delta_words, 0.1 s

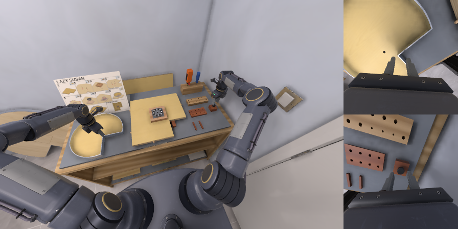R 336 636 618, 0 100 0, 82 0 57, 36. L -454 648 354, 0 100 0, 87 0 -50, 30. Base. Head -14 52. Camera 740, 0 79 61, 100 0 0

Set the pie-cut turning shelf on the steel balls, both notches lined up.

L left 2 down 14 B500500500
